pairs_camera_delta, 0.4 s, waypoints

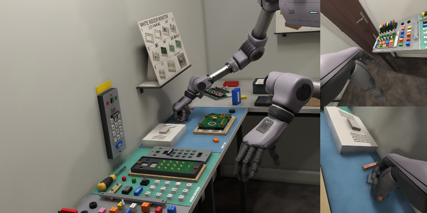R 115 84 2011, 11 95 30, -97 17 -17, 0, tips 13 43 106, 21 47 108, 5 44 66, -12 42 58, -28 39 53. L 257 159 1005, 11 95 30, 93 -21 31, 96, tips 15 12 123, 26 -105 124, 5 -106 125, -16 -106 122, -40 -102 103. Base. Camera 706, -11 -95 -30

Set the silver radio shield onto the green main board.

R: position x=+20 y=-3 z=-3 rotation rx=+0.0 ry=+0.1 rz=-0.2 thumb thumb_x=+4 thumb_y=+13 thumb_z=-6 index index_x=-1 index_y=-11 index_z=-7 middle middle_x=+0 middle_y=+1 middle_z=-2 ring ring_x=+0 ring_y=+1 ring_z=-2 little little_x=+0 little_y=+1 little_z=-2 | L: position x=+0 y=+0 z=+0 | base forward=+0 left=+0 turn_left=+0.0
